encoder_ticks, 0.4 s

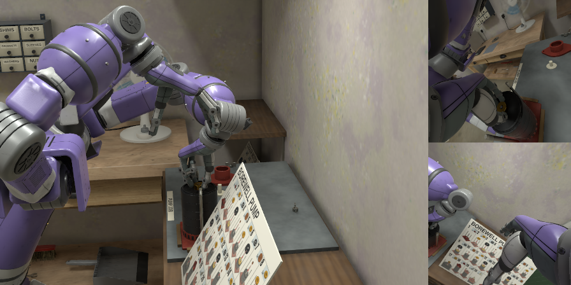R joints 35 121 51 115 117 -88 46, 378 -243 393, 0 0 -100, 100 0 0, 96, tips 15 -12 123, 21 106 124, 4 106 125, -13 107 122. L joints 146 7 -102 85 132 -115 -148, 419 15 163, -1 -1 -100, 71 -70 0, 21, tips 14 -28 124, 23 -65 125, 5 -63 124, -10 -43 56. Torso joints 305. Base. Camera 344 -1233 707, 9 94 -33, 99 -10 -3
2448,3429,2623,3352,3376,1043,2573,96,15,-12,123,21,106,124,4,106,125,-13,107,122,3706,2128,889,3012,3550,738,369,21,14,-28,124,23,-65,125,5,-63,124,-10,-43,56,305,0,0,2048

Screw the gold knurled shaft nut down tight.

2448,3428,2623,3352,3375,1044,2573,96,15,-12,123,21,106,124,4,106,125,-13,107,122,3710,2124,884,3015,3544,735,363,25,13,-27,123,23,-67,125,5,-66,124,-10,-42,56,306,0,0,2048
